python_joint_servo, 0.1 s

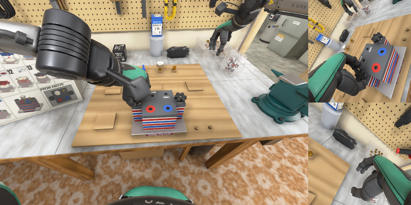R joints 115 38 -112 64 -84 54 -160, 683 -253 145, 0 0 -100, 99 11 0, 45, tips 15 17 124, 24 77 125, 7 77 126, -10 40 66, -22 39 60. L joints 145 51 -122 143 78 -56 65, 354 70 137, 7 7 -100, -86 50 -3, 25, tips 17 -29 123, 24 -69 125, 6 -68 124, -10 -40 59, -21 -39 54. Torso joints 291. Base. Head 3 44. Camera 115 4 394, 66 4 -75, 5 -100 0
right.servo_j([2.003, 0.666, -1.956, 1.118, -1.462, 0.938, -2.786])
right.gripper.move(0.045)
right.move_thumb(0.015, 0.017, 0.124)
right.move_index(0.024, 0.077, 0.125)
right.move_middle(0.007, 0.077, 0.126)
right.move_ring(-0.010, 0.040, 0.066)
right.move_little(-0.022, 0.039, 0.060)
left.servo_j([2.533, 0.882, -2.123, 2.498, 1.364, -0.983, 1.137])
left.gripper.move(0.025)
left.move_thumb(0.017, -0.029, 0.123)
left.move_index(0.024, -0.069, 0.125)
left.move_middle(0.006, -0.068, 0.124)
left.move_ring(-0.010, -0.040, 0.059)
left.move_little(-0.021, -0.039, 0.054)
torso.move(0.291)
base.move(0.000, 0.000, 0.000)
head.move(0.054, 0.766)

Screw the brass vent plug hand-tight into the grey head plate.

right.servo_j([2.002, 0.666, -1.956, 1.115, -1.461, 0.938, -2.789])
right.gripper.move(0.046)
right.move_little(-0.021, 0.039, 0.060)
left.servo_j([2.461, 1.026, -2.120, 2.448, 1.546, -0.810, 0.536])
left.gripper.move(0.006)
left.move_thumb(0.016, -0.051, 0.116)
left.move_index(0.022, -0.054, 0.121)
left.move_middle(0.006, -0.057, 0.121)
left.move_ring(-0.010, -0.040, 0.058)
left.move_little(-0.021, -0.040, 0.052)
head.move(0.053, 0.764)
